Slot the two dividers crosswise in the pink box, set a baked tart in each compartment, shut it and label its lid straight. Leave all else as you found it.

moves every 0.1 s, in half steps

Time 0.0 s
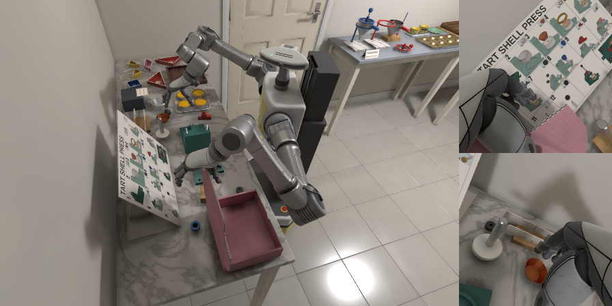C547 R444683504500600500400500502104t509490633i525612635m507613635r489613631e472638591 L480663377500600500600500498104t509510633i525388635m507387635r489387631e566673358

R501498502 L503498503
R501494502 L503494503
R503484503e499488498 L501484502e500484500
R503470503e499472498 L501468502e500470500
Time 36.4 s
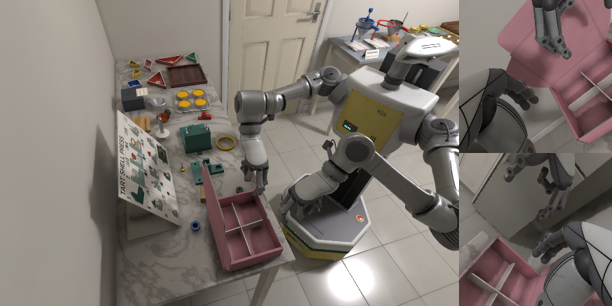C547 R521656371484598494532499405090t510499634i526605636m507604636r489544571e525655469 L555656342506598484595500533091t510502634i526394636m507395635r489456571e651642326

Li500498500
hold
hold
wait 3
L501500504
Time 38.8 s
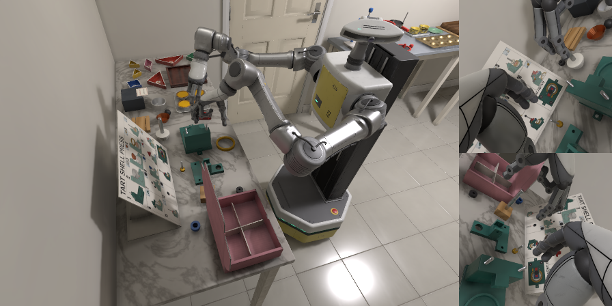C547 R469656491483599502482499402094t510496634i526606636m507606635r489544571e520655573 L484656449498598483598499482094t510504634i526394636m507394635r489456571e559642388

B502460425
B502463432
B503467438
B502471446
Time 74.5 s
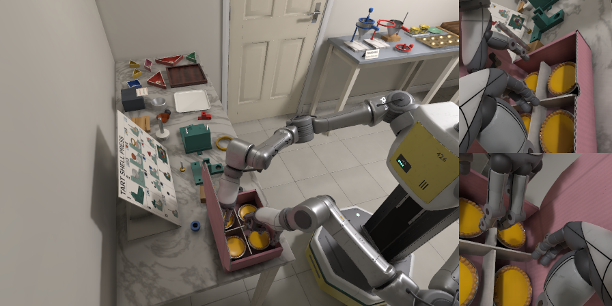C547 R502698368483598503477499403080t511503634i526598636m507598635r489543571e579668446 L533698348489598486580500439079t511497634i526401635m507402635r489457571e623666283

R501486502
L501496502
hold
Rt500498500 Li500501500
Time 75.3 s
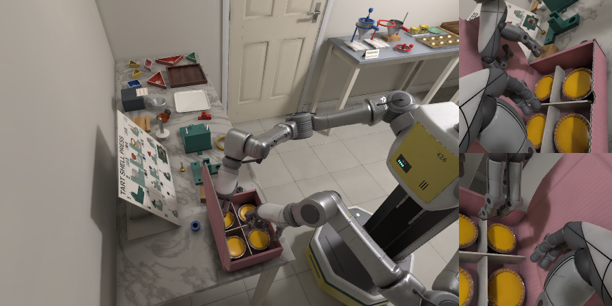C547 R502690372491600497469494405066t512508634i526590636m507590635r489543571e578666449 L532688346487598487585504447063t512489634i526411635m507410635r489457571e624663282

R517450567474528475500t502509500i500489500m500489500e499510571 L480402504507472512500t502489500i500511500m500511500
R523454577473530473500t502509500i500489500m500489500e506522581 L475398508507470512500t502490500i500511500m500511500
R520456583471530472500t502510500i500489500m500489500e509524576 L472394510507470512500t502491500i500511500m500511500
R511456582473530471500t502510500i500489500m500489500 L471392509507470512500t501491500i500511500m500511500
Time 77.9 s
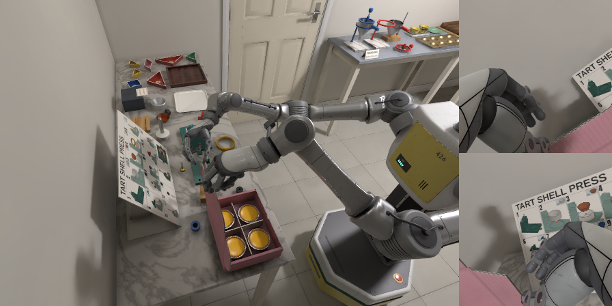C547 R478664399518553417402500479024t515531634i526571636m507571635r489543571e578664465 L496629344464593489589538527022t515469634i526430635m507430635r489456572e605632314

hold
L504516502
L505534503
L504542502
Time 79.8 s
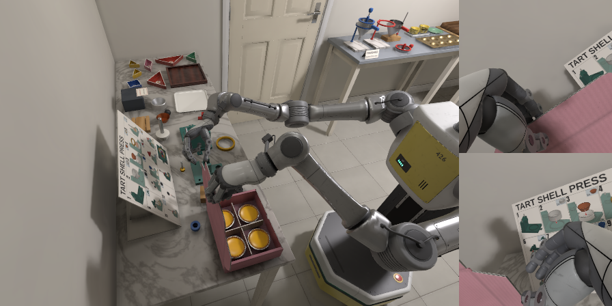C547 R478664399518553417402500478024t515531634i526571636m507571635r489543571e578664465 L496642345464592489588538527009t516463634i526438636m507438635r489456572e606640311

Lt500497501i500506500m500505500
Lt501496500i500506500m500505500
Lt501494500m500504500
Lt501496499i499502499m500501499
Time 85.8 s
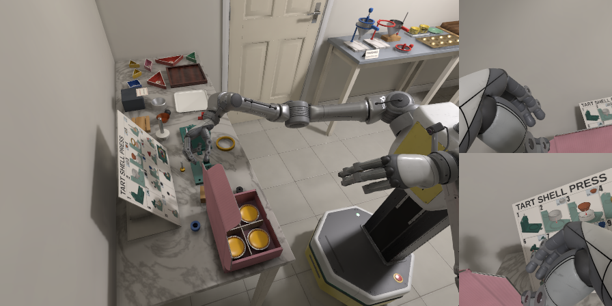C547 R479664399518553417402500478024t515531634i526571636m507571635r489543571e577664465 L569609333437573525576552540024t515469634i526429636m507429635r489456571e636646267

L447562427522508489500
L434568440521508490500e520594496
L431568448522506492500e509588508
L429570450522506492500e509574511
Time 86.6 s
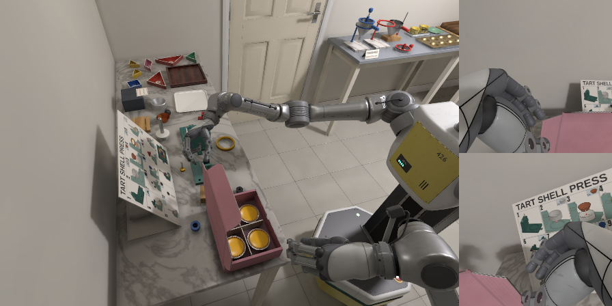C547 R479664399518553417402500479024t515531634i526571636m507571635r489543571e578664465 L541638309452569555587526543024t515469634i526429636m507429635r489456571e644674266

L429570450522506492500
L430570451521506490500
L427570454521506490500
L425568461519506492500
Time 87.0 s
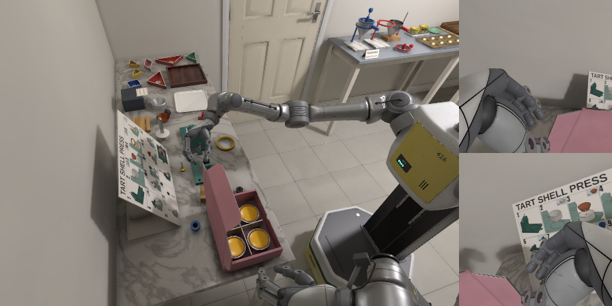C547 R479664399518553417402500479024t515531634i526571636m507571635r489543571e578664465 L526653298461562568590513541024t515469634i526429636m507429635r489456571e641679270

L424560488519506492500
L428546516519504492500
L443530532515504493500
L463516534509502495500
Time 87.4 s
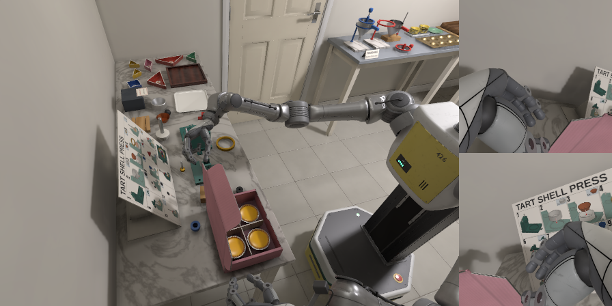C547 R478665399518553417402500479024t515531634i526571636m507571635r489543571e578664465 L512664299468554578593501537024t515469634i526429636m507429635r489456571e632677278

L482504523
hold
hold
hold
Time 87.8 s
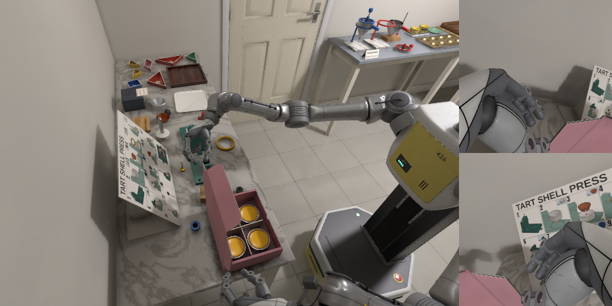C547 R479664399518553417402500478024t515531634i526571636m507571635r489543571e578664465 L509664301468553579593500538024t515469634i526429636m507429635r489456571e629677281

hold
hold
L501496504
hold
hold
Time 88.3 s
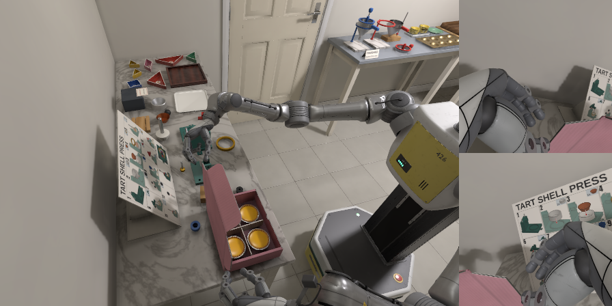C547 R479664399518553417402500478024t515531634i526571636m507571635r489543571e578664465 L509664302468553579593500538024t515469634i526429636m507429635r489456571e629677281

hold
R512498490 L500498516
R520498478498502501500 L497498531500502500500
R522500471 L497500539
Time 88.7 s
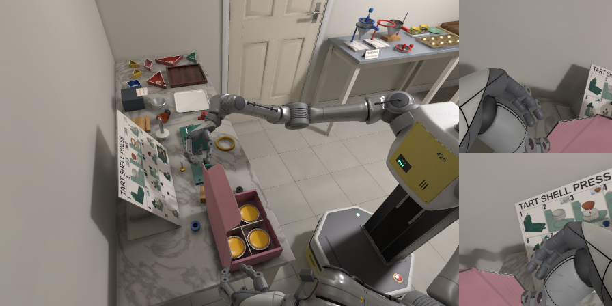C547 R481664396517553417402500479024t515531634i526571636m507571635r489543571e578667465 L508664306469553579593500537024t515469634i526429636m507429635r489456571e628677282

R518500469 L494498539
R516498466 L492498538
R514498467 L492498538
R512498471 L494498534
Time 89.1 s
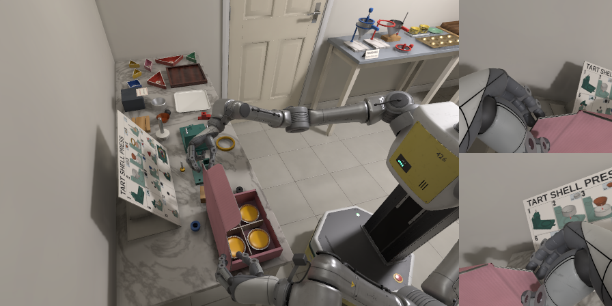C547 R483664389517553417402500479024t515531634i526571636m507571635r489543571e579670463 L506665313469553579593500537024t515469634i526429636m507429635r489456571e626678285

R511498475 L493498529
R508498485 L497498518
hold
hold
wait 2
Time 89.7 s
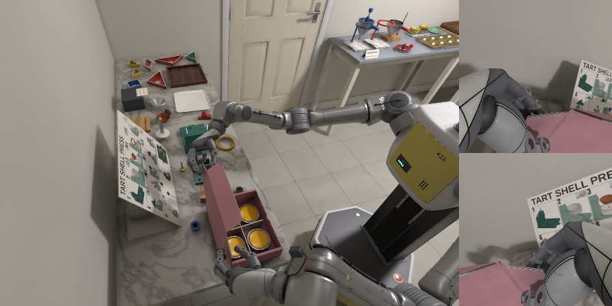C547 R484665386517553417402500479024t515531634i526571636m507571635r489543571e579671462 L505665316469553579593500537024t515469634i526429636m507429635r489456571e625679287

hold
R501498502
hold
R503498503
hold
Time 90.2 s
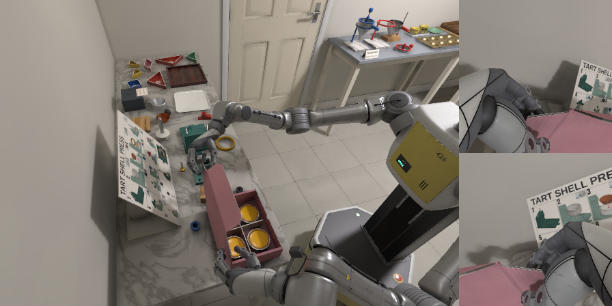C547 R484665386517553417402500479024t515531634i526571636m507571635r489543571e579670462 L505665316469553579593500537024t515469634i526429636m507429635r489456571e625679287

hold
Ri500498500m500498500 Lt500498500i500502500m500502500
Rt501504500i500494500m500495500 Lt501495500i500506500m500505500
Rm500495500
Ri500494500m500495500 Lt501496500i500506500m500505500
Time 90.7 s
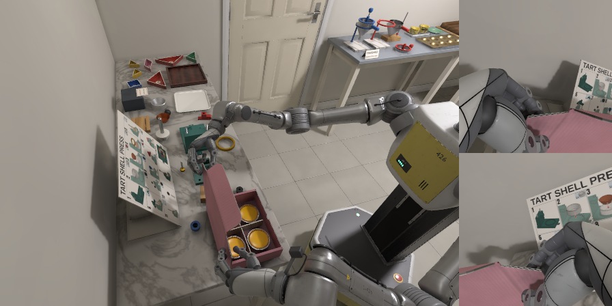C547 R484665386517553417402500479017t516533634i526566636m507567635r489543571e579671462 L505665316469553579593500537016t516466634i526433636m507433635r489456571e625679287

Rt500503501i500494500m500495500 Lt501496500i500506500m500505500
Rt500503501i500494500m500495500 Lt501496500i500506500m500505500
Rt501504501i500494500m500495500 Lt501496500i500506500m500505500
Rt501506500i500494500m500495500 Lt501496500i500506500m500506500
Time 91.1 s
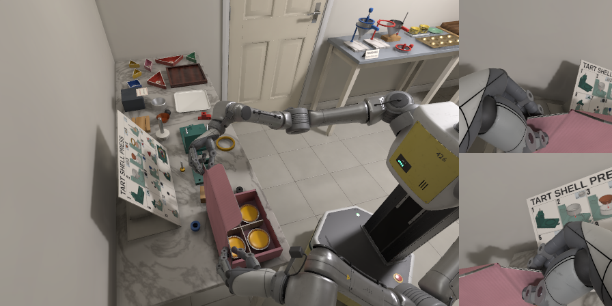C547 R484665386517553417402500479007t516537635i526560636m507561636r489543571e579671462 L505665316469553579593500537005t517461634i526440636m507439636r489456571e625679287

Rt501506500i500495500m500495500 Lt501496500i500505499m500506499
Rt501507500m500495500 Lt501496500m500503499
Rt500503499i499497499m500499499 Lt500497499i499503499
Rt501509497i498495498m499497498r500501499 Lt501492497i498505499m499504498r500500498
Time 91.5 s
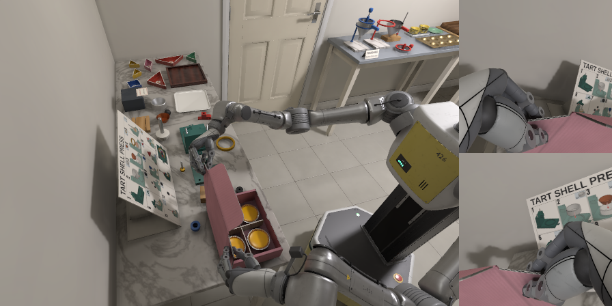C547 R484665387517553417402500479000t517541636i526556636m507558636r489543571e579670462 L505665316469553579593500537000t517459635i526443636m507442636r489456571e625679287

Rt501514494i498493497m499494496r500500497 Lt501487495i498507498m499507497r500500497
Rt502516494i498492497m499493496 Lt501486495i498508497r500500497
Rt501516494i498492497m500492496r500500497 Lt501486495i498508497m500507497r500500497
Rt501515495m500493497r500500497 Lt501486495r500500497
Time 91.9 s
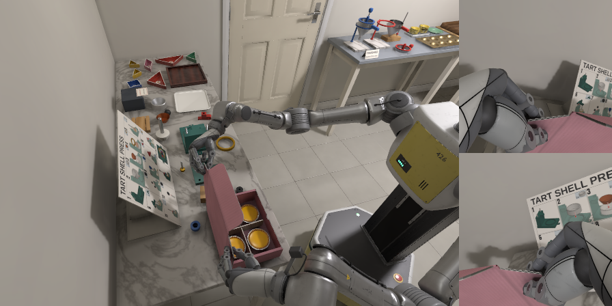C547 R484665386518553417402500479000t517542634i526555636m507557635r489543568e579671462 L505665316469553579593500537000t517458634i526445636m507443635r489456568e625679287

Rt501515495r500500497 Lt501486495r500500497
Rt501515495i498492497r500500497 Lt501486495r500500497
Rt501515495r500501497 Lt501486495r500499497
R504496502500502500500t501515495r500501497 L504498502500498500500t501486495r500499497
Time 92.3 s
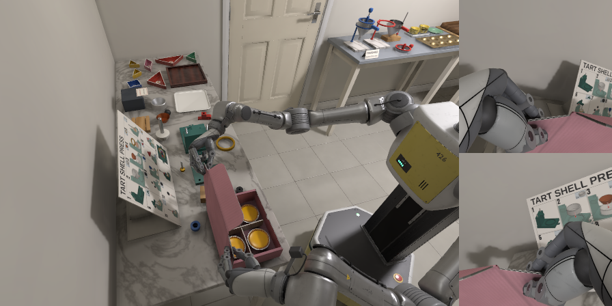C547 R484665386517553417402500479000t517541635i526555636m507557635r489544564e579671462 L505665316469553579593500537000t517458634i525445636m507443635r489456563e625679287

R508498501500514500500t501516495r500501497 L507498505500486500500t501486495r500499497
R514498501500526500500t501516495e510536521 L511498507500474500500t501486495
R518496500500532500500t501515494r500501498 L515498508500468500500t501486495r500499498
R517498499500534500500t501515494 L515498511500466500500t501486495m499507496r499498499
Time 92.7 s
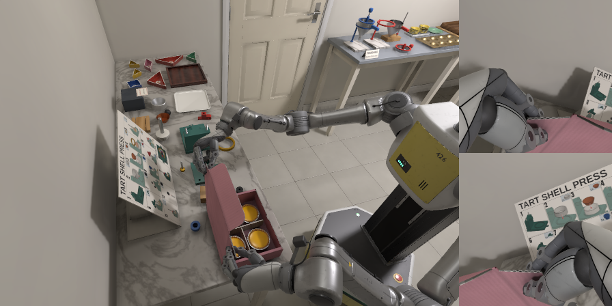C547 R485665387502553415400500498000t517542635i526555636m507558636r489545561e581677466 L507665317455553572584500554000t517458634i525445636m508442636r489455560e627684287

R519498497500536500500t501515494m499492496r500502499 L513498513500464500500t501486495
R520498496500536500500t501515495 L513500515500464500500t501487495i499506497
R520498493499534498500t501515495m499491495 L513498515500464500500t500487495m498509495
R519498492499534498500t501515495 L514498517500464500500t500487495m498510495
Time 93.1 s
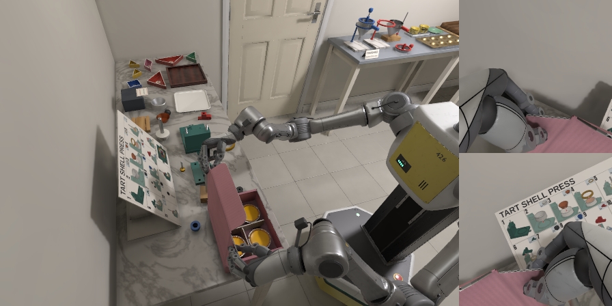C547 R488665387480553418403500524000t517542634i526555636m508559636r489547560e585686465 L509664318438553557567500574000t517457633i526445635m507440636r488453560e628691292

R521498490500534500500t501514495m499490495 L514500520500466500500t500488496e487518534
R522498489500536500500t501514495 L512500521500466500500t500488496m499512495e484514537
R525498487498536501500t501514495 L514498522500464500500t500489496e482512544
R527500485500534500500t501514495m498489494 L515500527500464500500t500489497m500512495e480510548
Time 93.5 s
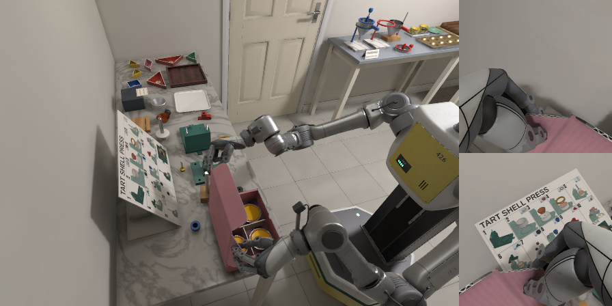C547 R491665387459553426412500548000t517543634i527555636m508560636r489547560e587692459 L511665319425553539546500589000t517456633i526444635m506439637r488453560e626695299

R531502484500534500500t501513495 L517502533501466502500t500489497m500513494
R536502480498534501500t501513496 L521504537501466502500t500490497
R541506481498530501500t500512496 L525506539501470502500t499490497i497509497
R544510481498524501500t500512496m499490495 L528510542501476502500t499490496i497510497
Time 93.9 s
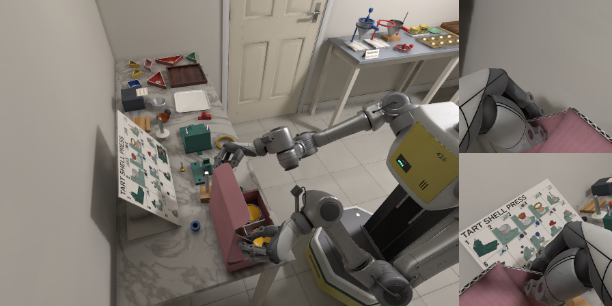C547 R497666386442552437426500567000t517543634i527557636m507558635r489547560e590697451 L516666324417552521524500597000t517457634i527442636m508442636r488453560e623698308

R546514483497518503500t500512496m499491496 L528514539501482504500t500490496m498510495
R544516481495512504500t501513495e517526483 L528518539501488504500t500489496m499509496
R540518482495506504500t501513495 L525520536502494506500t500488496i497511496m499508496
R533520483497502503500t501513496i496488496m499493497 L520522533501498504500t500488496e512520511
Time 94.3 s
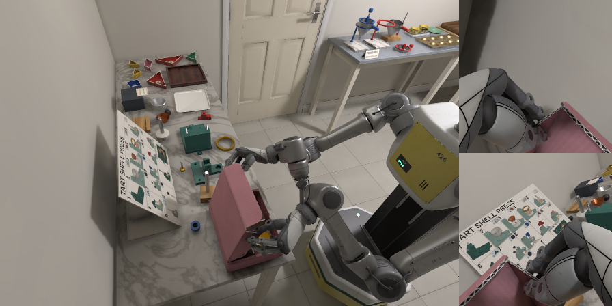C547 R505668385434547441433500574000t517543634i528560637m507558636r489547560e594703448 L522668329413547513514500599001t517457634i528439637m507441636r488453560e624703314

R523514484498498501500t501513495 L510516528501502502500t501487495
Rt501514495 Lt501488495m499509495
Rt501513495 Lt501489496
Rt501513495 Lt501489496
R501508486t501513495 L496510517t501489496
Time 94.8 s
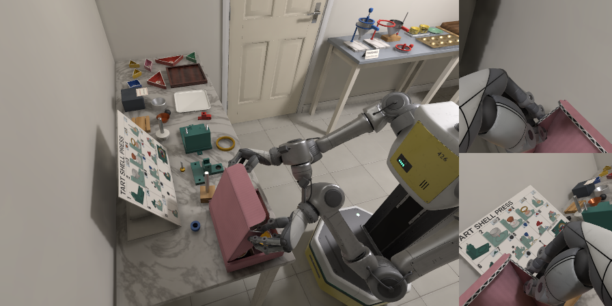C547 R507669384433546441434499575001t517544634i527562638m507559637r489547560e596705448 L523669330412546512513500599001t518456633i528437638m507440637r488453560e625704314

R511516485498494501500t501513495 L504516520500506503500t501489496
R521526488495494504500t501513495 L512526524501506507500t501489496
R527532488492494506500t501513495 L516532526503506510500t501489496
R527534488491494508500t501513495 L515534527505506512500t501489496
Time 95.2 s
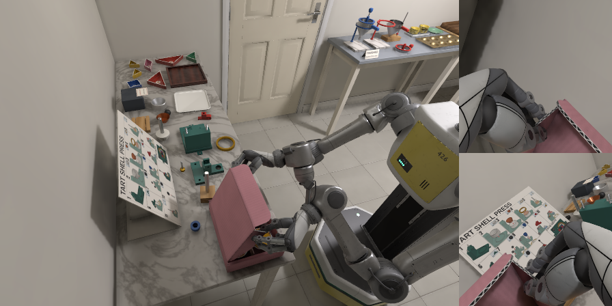C547 R511671385431540440434499575001t517544634i528563638m507560637r489547560e599710449 L527671332409540512513501599002t518456633i529436638m508438637r488453560e629709314

R524536488489494509500t501513496 L513538525503506513500t501489496
R522540489489494509500t501513496 L512540524502506514500t501489496
R521540490489494509500t501513495e535538520 L512540521502508514500t501489496e539534493
R519542492489492509500t501513495e534534521 L511542519503508513500t501489496e539532491
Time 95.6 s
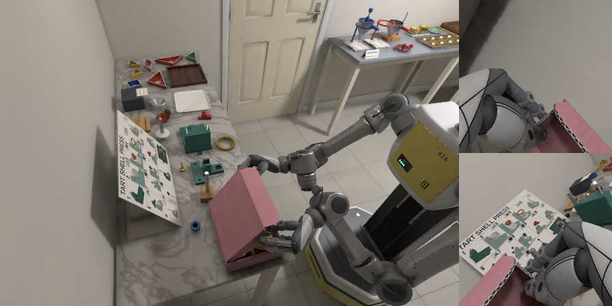C547 R516676386427528437435499576002t517544634i528564638m507562637r489547560e607718453 L531676333405528512512501599003t518455633i529435638m508437637r488453560e637717314

R518540493489492509500t501513495e535532520 L511542517503508513500t501489496e539530493
R515540496491494508500t501513495e535530517 L510540515505508512500t501489496e539528496
R514536498491494508500t501513495e533526517 L513536513505506512500t501489496e537526495
R516536500491494508500t501513495e534526519 L515534508502506512500t501489496
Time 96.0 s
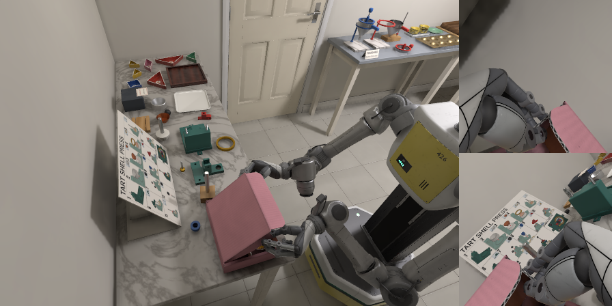C547 R519683387426518435434500575002t517544634i528563638m507561637r489547560e615725457 L535683334402517513513500599003t518456633i529436638m508437637r488453560e645723312

R513536503494496508500t501513495 L512536505501506510500t501489496
R511536504495496507500t501513496 L513536503502504509500t501489496
R508534504495496504500t501514495i496485495 L511534501502504506500t501488496i495515495
R507532505497496503500t501514495i496486496 L508530501501504504500t501488496i495513496
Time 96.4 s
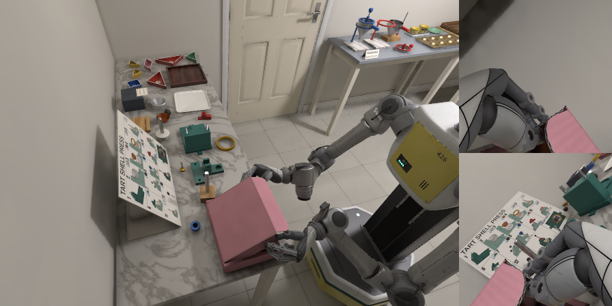C547 R521690389426510434433500574001t517543634i528561638m507561637r489547560e622730460 L537690334402510514514500599001t517456634i529439637m508438637r488453560e653728311

R504520502t501514495i496488496 L506520500t501488495i496512496
R502510499499498498500t501514495m499490495 Lt501488495i496511496
Rt501515495i497489496 Lt501487496m499510496
Rt501515495 Lt501487496i497509497m499509496
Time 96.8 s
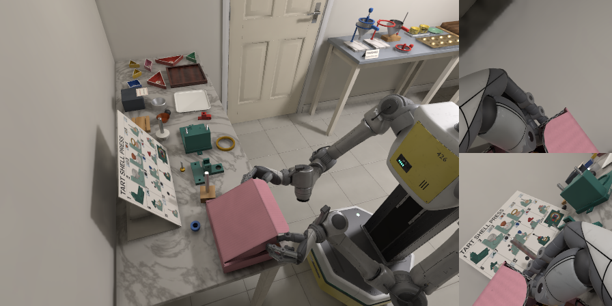C547 R522692389426508433433500574001t517542634i527560637m506560637r489547560e624731461 L538692334401508515515501599002t517458634i527440637m508440637r488453560e655729311

R500502497502498499500t501511496i498492497m500493496 Lt501487495
R502502499t500504499i499497499m500498499 L500502503t501486495
Rt500499500i499500500m500501500 Lt501486495
Ri499500500 Lt501486495
R504500502t500499500i499500500 Lt501486495
R519502507t500499500i499500500m500501500e507504515 Lt500486495
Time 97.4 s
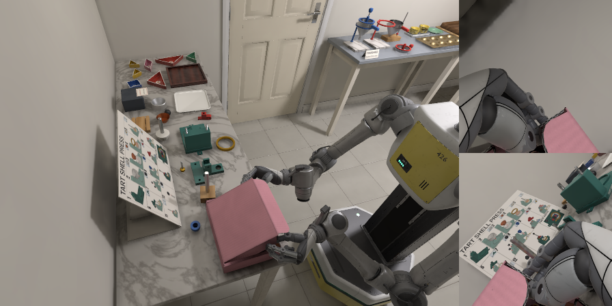C547 R522692389427509433432500574005t517541634i527562638m507562637r489547560e625732461 L538692334401509515515501599002t517458634i527440637m508440637r488453560e655729311

R535504517t500497500i499503500m500503500e518510521 Lt500486495
R546502530t499493500i499508500m500506499r500499503e529514528 Lt500486495i498508497
R543498542t498490500i499509498m500508499r500499506e531512537 Lt500486495
R522490567503496500500t498488500i500512499m500508499e520500564 Lt500486495
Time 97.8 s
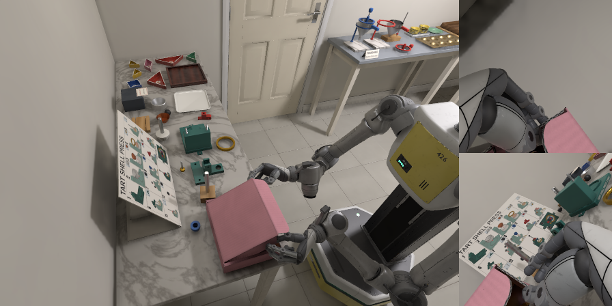C547 R530693395427509433432500574017t516535634i526568637m507568636r489546563e630734468 L538692334402509515515500599002t517458634i527440637m508440637r488453560e655729311

R501478588506492500500t498488500i500509498m500509499r500499506e503484594 Lt500486495
R497464578517478501500t498489499i500509499m500510499r500498505 Lt500486495i498508498
R506456550528464502500t499491499i500507499m500509499r500498504 Lt500486495
R512452524534456503500t499495500m500506500 L501500502t500486495
